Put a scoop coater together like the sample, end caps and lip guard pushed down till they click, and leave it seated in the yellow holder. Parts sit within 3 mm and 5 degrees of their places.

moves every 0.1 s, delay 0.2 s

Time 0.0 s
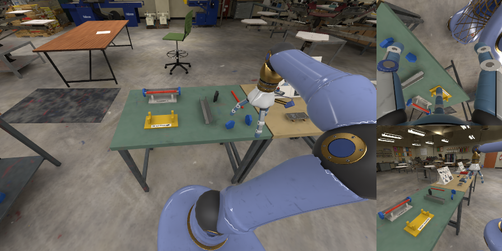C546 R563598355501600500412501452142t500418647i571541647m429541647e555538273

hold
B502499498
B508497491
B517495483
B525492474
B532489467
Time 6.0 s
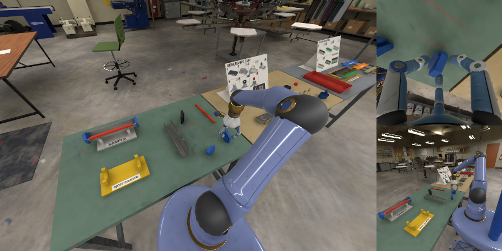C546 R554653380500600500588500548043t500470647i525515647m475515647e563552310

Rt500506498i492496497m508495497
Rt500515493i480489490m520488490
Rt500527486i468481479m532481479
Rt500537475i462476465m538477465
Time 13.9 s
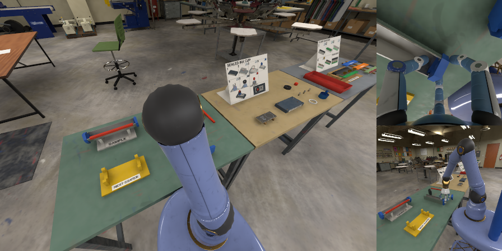C546 R497652348494600501548504413049t500467646i528516646m472516647e496533288

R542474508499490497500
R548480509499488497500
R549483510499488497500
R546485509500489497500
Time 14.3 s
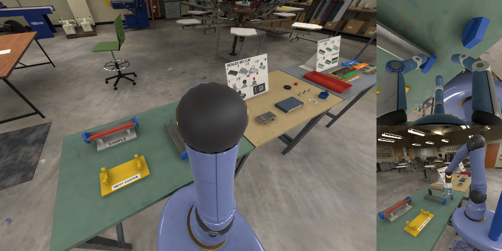C546 R511641351497600501558503419058t500463647i532518647m468519647e509530285

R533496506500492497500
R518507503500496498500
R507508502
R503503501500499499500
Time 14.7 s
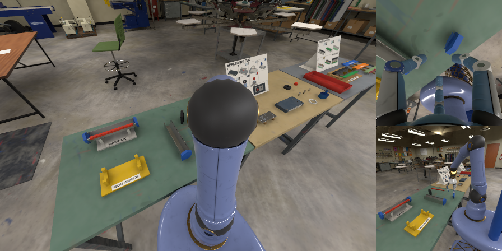C546 R528638354499600500569500428058t500463646i532518647m468519647e507531289

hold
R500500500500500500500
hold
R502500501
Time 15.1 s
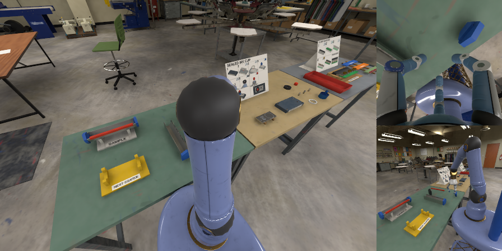C546 R528638354500600500570500428058t500463646i532518647m468519647e506531290

R513499505500501500500
R526499509500502500500
R540500512500503500500
R546500514500504500500
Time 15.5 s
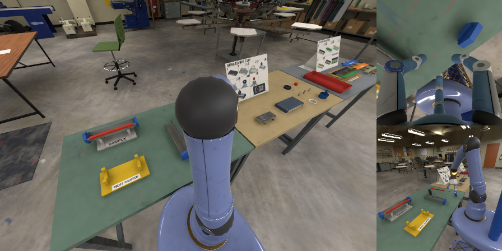C546 R532638356500600500569500428058t500463646i532518647m468519647e504532294

R539500511500504500500
R525500507
R512499503501501499500
hold
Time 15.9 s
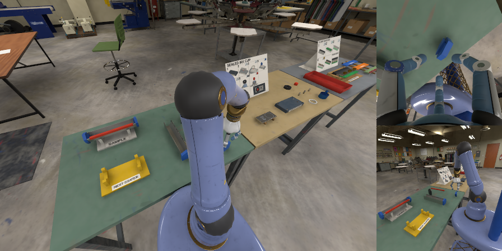C546 R549639361499600499565500424058t500463646i532518647m468519647e504536307

hold
hold
R500512500t500505500i496498500m504498500
R500524500t500510498i488493497m513492496
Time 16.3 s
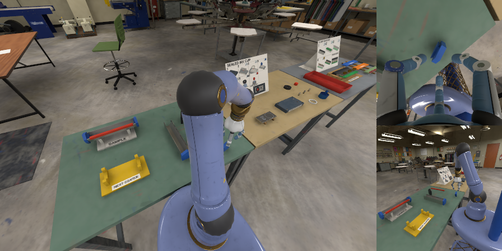C546 R551638361500600500565500424058t500463646i532518647m468519647e504536307

R500530500t500501500i499499500m502499500
R500529500t500503500i497499500m502498500
R500525500501499500500t500502501i498499501m501499501
R500519500i497498501
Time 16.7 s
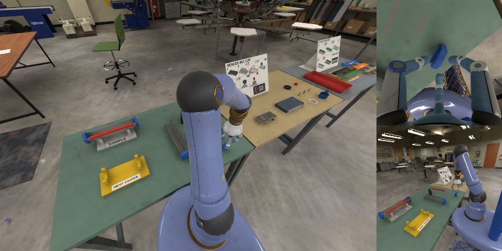C546 R551648361500600499565500424045t500468646i526515646m475515646e504540314

R500510500t500504500i497498500m504498500
R500503500t500504500i496498500m503498500
R500500500t500504500m503498500
Rt500508497i489494496m510494496
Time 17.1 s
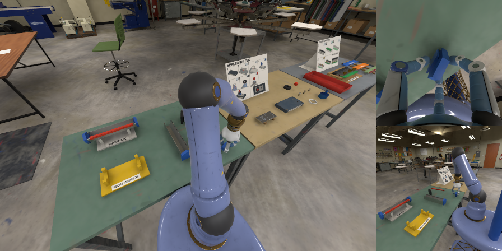C546 R551655361500600500565500424039t500472646i524514646m477513646e504542317

Rt500501500i499499500m501500500
Rt500499501i497498501m498501501
Rt500498501
Rt500508497i491494496m509494496
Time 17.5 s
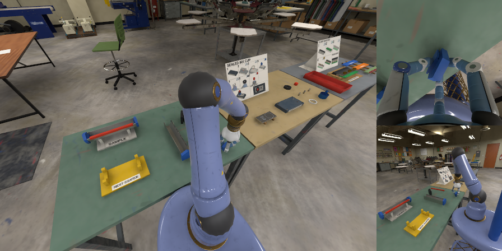C546 R551655361500600500565500424030t500475646i518511646m481512645e504542317

Rt500524488i474484481m528483482
Rt500536477i462478464m540477465
Rt500537475i467477466m534478467
Rt500539474i472477470m526477474
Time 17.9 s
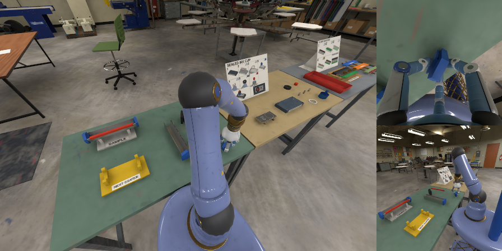C546 R551655361500600500565500424016t500477646i507509641m492509641e504542317

Rt500538475m525477475
Rt500536476m528477471
Rm528477470
R500498500
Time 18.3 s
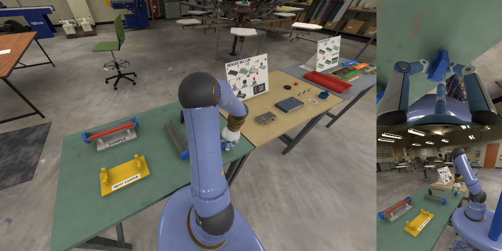C546 R551655361500600500565500424014t500478645i504510641m494510641e504542317

R498488501500498500500
R494478503500495500500
R483479510499484499500
R472485517499473499500
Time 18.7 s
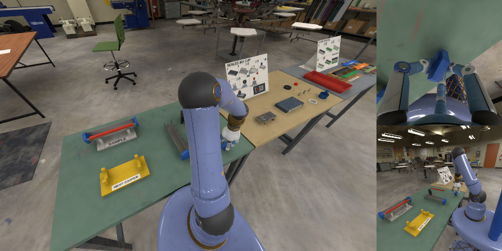C546 R550652361500600500567500426014t500478645i504510641m495510641e504540314

R465490522499467500500
R463493522500465500500
R463494523500464500500
R463494523499464500500
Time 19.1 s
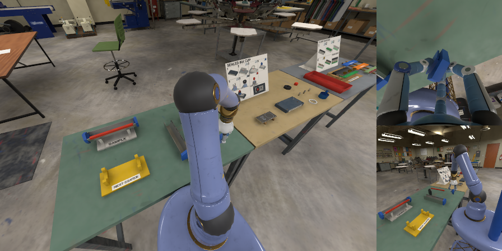C546 R538646369501600499591499458014t500478645i504510641m495510641e501539311

R463495523499465500500
R463495523500465501500
R463494523500465501500
R463494522499465500500
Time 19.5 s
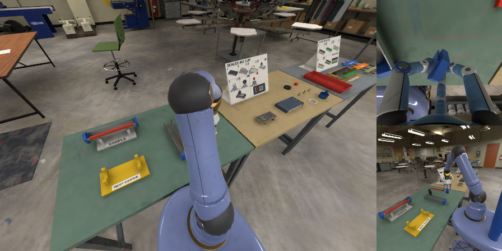C546 R522644379502600499600498510014t500478645i504510641m495510641e498540312

R462495523499464500500
R463495523500464501500
R463494523500465501500
R463494522499465501500
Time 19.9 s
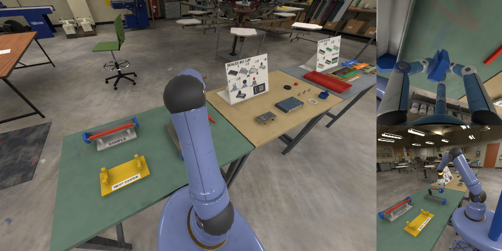C546 R506641388503600498581499559014t500478645i504510641m495510641e495544317

R463495523499465501500
R464495523499465501500
R463494522499464500500
R463494522499464501500
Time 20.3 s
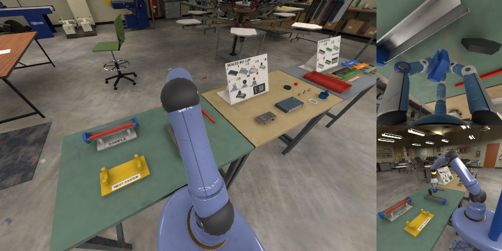C546 R489639398503600498540501592014t500478645i504510641m495510641e492550324

R463495523499465501500
R463495523499465501500
R465496522499466501500
R468499520499470501500
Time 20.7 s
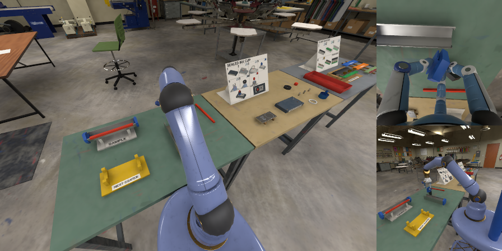C546 R473637408504600497488503599014t500478645i504510641m495510641e488560333

R479506513500480501500
R490513507500490501500
R497509502
hold
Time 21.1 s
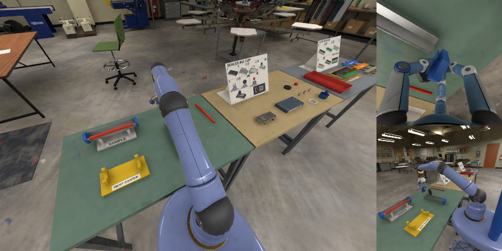C546 R462638414504600497452505588014t500478645i505510641m495510641e486570339

R500500500501500500500
hold
hold
hold
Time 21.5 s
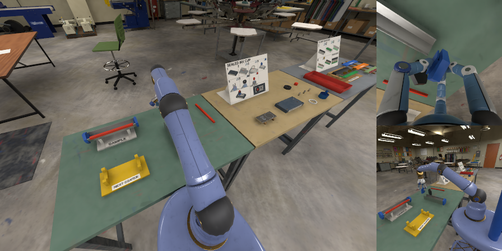C546 R461640415504600497451504587014t500478645i505510641m495510641e486570340

hold
R500499500
R501499500
R501499500
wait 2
R501503493
R502507486500500501500
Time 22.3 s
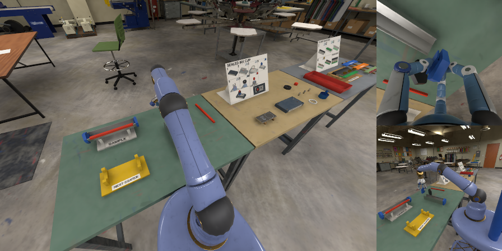C546 R462640415504600498451504587014t500478645i505510641m495510641e486570339

R502510486
R501511490500500501500
R500512495
R500511498
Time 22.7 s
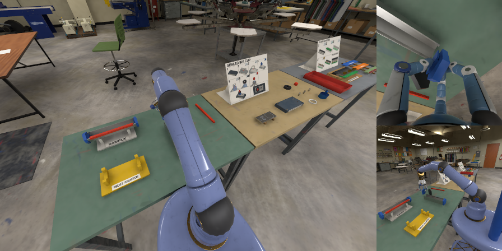C546 R462643411503600498451503587014t500478645i505510641m495510641e486565336

R500513500
R500516500
R500518500
R499518500
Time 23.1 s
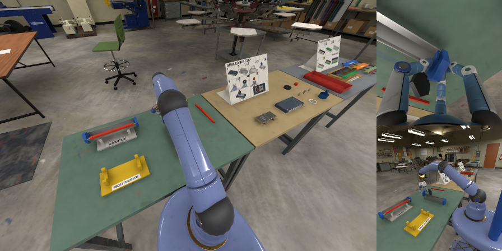C546 R462649410503600498451503587014t500478645i505510641m495510641e485566336

R499516500
R499512500
R500510500
R500511500e495504500
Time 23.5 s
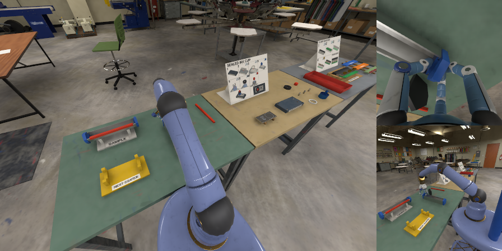C546 R462656410503600498451503587014t500478645i505510641m495510640e485568337

R500511500500500500500
R500510500
R500506500
R500501500
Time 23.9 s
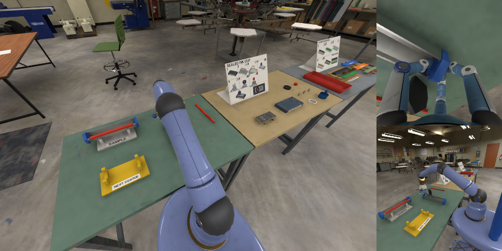C546 R462657410502600499451502587014t500478645i504510641m495510640e483568338

R500498500
R500496501
R500495501
hold
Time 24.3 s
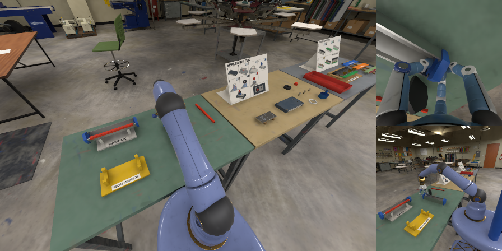C546 R462656409503600498451503587014t500479645i504510641m495510640e484568337

hold
hold
R500501499
R500503499t500528484i477482478m523482479
R500502500t500510496i491493494m509493494
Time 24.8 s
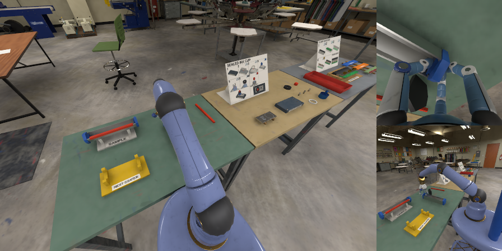C546 R462656410503600498451503587014t500479645i504510641m495510640e484567337

Rt500499500i500500501m500500501
Rt500499500i501500500m499500500
Rt500499500i501501500m499501500
Rt500499499i501501499m499501499
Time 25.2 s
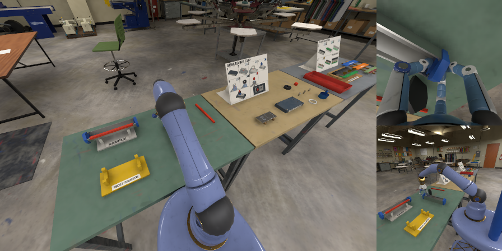C546 R462656410503600498451503587018t500476645i506512642m493511642e484568337

Rt500494500i507503501m493503501
Rt500489501i515505503m486505503
Rt500491501i517504504m484504504
Rt500496501i514502503m487502503
Rt500501501i509501502m491501502
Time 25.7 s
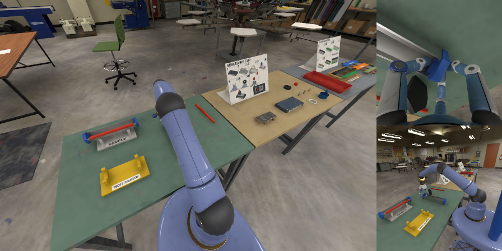C546 R462656410503600498451503587034t500468646i516515644m484515643e484568337

Ri505500501
hold
hold
R500489499
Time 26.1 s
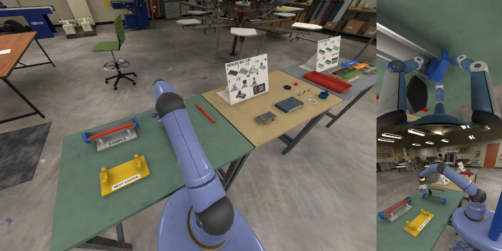C546 R462656410503600498451503587048t500467647i527516646m473516646e484568337

R501477498500498500500t500497500i503501500m497501501
R504467492500490500500t500492500i508504500m492504501
R506465486500480501500t500487500i512507500m488507500
R509475479499472501500t500484500i515509500m485508500
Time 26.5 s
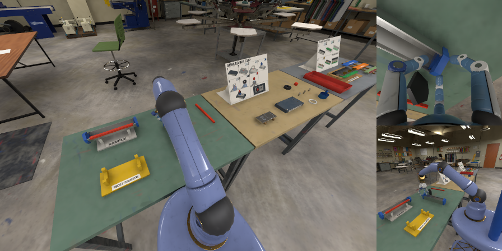C546 R463648408503600498446503584054t500464647i530517646m470517647e485563334

R511488475499467501500t500483500i516509500m484509500
R511495474499464501500
R512496474499464500500
R512496474499464500500
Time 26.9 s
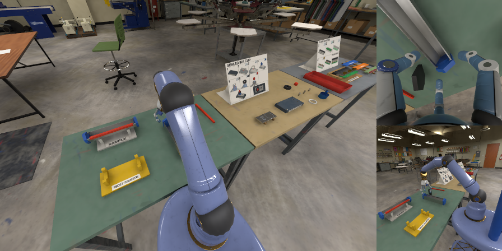C546 R468641397501600499410501544095t500444647i548528647m452528647e492552326

R511495474500464501500
R512495474500464501500
R512496474499465500500
R511497476499466500500
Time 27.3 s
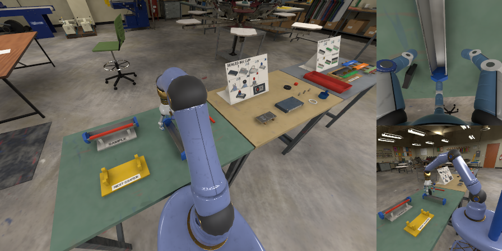C546 R472639387500600500400500499098t500443647i549528647m451528647e499543318

R510498478500468500500
R507504484500478500500
R503510491499489500500
R501509498499496500500
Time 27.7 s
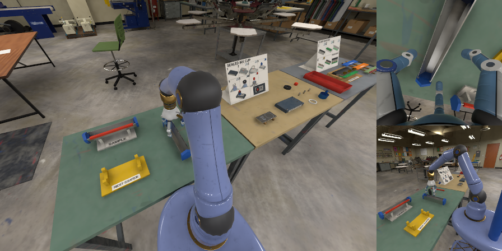C546 R476640378500600500411500455098t500443647i549528647m451528647e504538311

hold
hold
hold
R500510500t500504500i497499500m502499500
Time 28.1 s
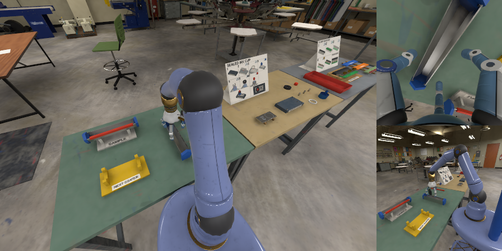C546 R476641378500600500412500453098t500443647i549528647m451528647e504539312

R500519499t500503500i497498500
R499523499t500509500i490494500m510494500
R499522500t500501500i498499500m502499500
R500519500t500504500i492496500m507496500
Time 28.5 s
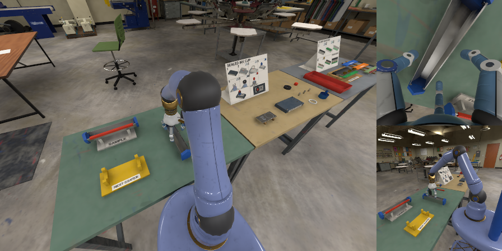C546 R476648377500600499412500453090t500447647i546526647m454527647e503540314

R501513500t500497500i503502500m498501500
R501507499
hold
hold
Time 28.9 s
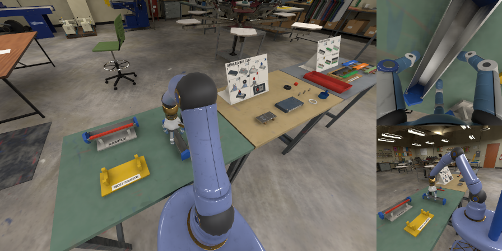C546 R476654377500600499412500453086t500448647i544525647m456525647e502542317

Rt500502500i497498500m502499500
Rt500505500i496498500m504498500
Ri496498500
Rt500505500i496498500m504498500
Rt500505500i496497500m504497500
Rt500505500i496497500m504497500
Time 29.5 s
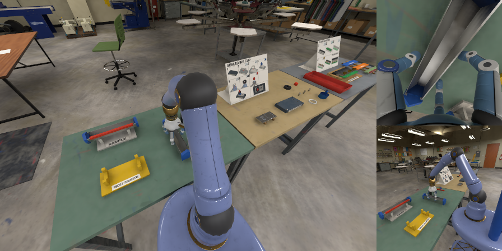C546 R476654377500600500412500453081t500451647i542524647m458524647e502542317

Rt500505500i496497500m504497500
Rt500500499i496498500m505497500
Ri496498500m500500499
Ri496497500
Ri496497500
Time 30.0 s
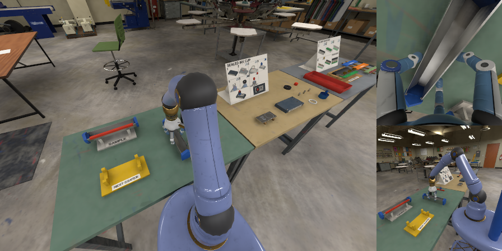C546 R476654377500600500412500453072t500453646i536522647m463522647e502542317

Ri496497500m499500500
Ri496497499
Ri495496499
hold
Rt500504500m504497500
Rt500511499i489492497m513493498
Rt500517497i482488494m520488495
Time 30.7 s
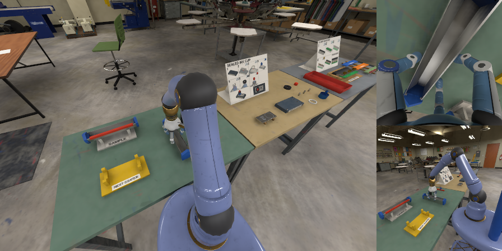C546 R476654377500600500412500453070t500453646i532520647m462522646e502542317

Rt500518496i481486492m518488494
Rt500522495i485484493m514487495
Rt500523495i491484495m507487497
Rt500521495i494484496m505487497
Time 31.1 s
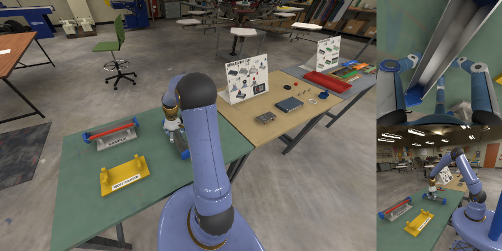C546 R476654377500600500412500453054t500455646i521519644m476519644e502542317

Ri494483496m504486497
R500497501i495482496m504485497
R500486500
R497473499500501500500i496482496m503485497
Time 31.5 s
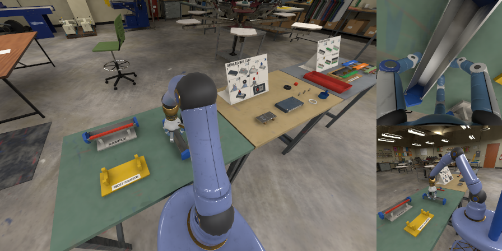C546 R476653377500600499412500453054t500454646i521518645m475518645e502542317

R488462492500507500500
R476459486500515500500i497482495m501486497
R467469479500521500500i498482495
R461482476500525500500i499482496m500486497
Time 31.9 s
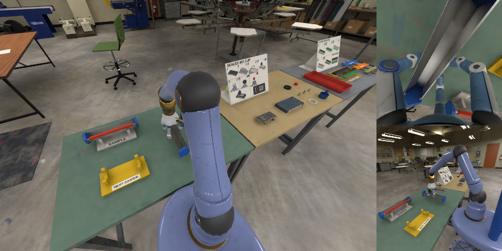C546 R471640374500600500407500463054t500453646i521517645m475517645e503538309

R458490475499527499500
R458491475499527499500t500524495i499483496m499485497
R458492475500527500500
R458491475500527500500
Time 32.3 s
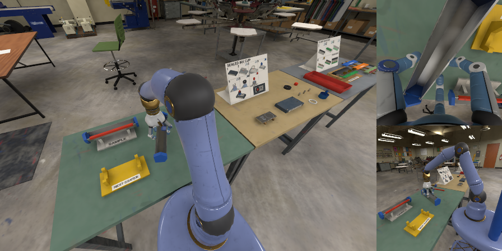C546 R454635363501600499400501501054t500452646i522516645m475516645e497537304

R458491475500527500500
R458491475500527500500
R459490475500527500500
R459490475499527500500
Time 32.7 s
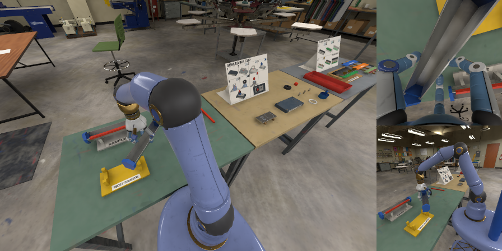C546 R434631351501600499410501544054t500452647i521516645m475516645e490538301

R459491475500526500500
R459491475500526500500
R459492475500526500500
R462494477500525500500e477510492
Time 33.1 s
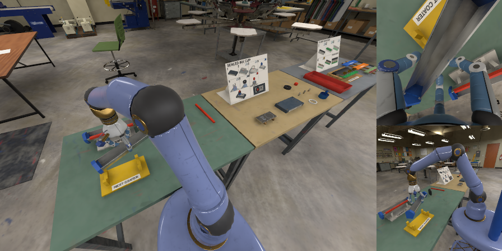C546 R418628342502600499431502572054t500452647i521516645m475516645e482540298

R474503484500517501500e482508493
R487510492500509501500
R496509498
hold
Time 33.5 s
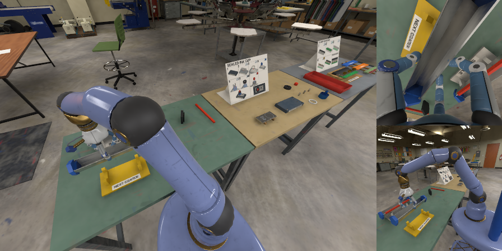C546 R407629335501600499452502588054t500452647i521516645m475515645e474544296

hold
R501498500
R502499499
R509503495
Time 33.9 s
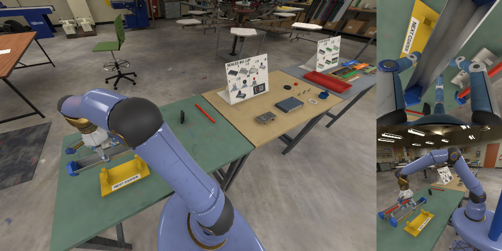C546 R406630334501600499452502588054t500452647i521516645m475515645e474544296

R516508491
R520512488m499487498
R520514488
R515517491
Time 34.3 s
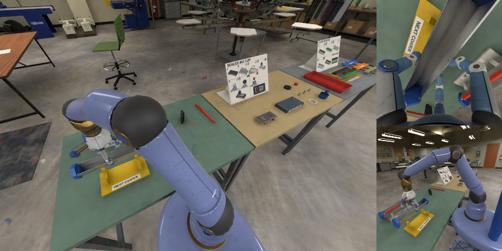C546 R412634331501600499452501588054t500452647i521516645m475516645e478541294

R508519495
R502519499
R500516501
R499512501
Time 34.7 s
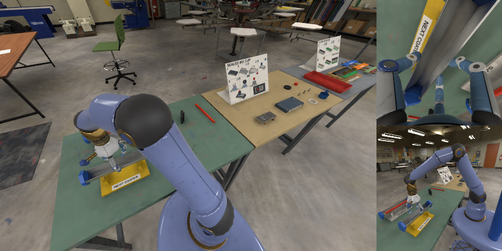C546 R416643329501600499452502588054t500452647i521516645m474516645e478541294

R499508501
R500504501
hold
hold
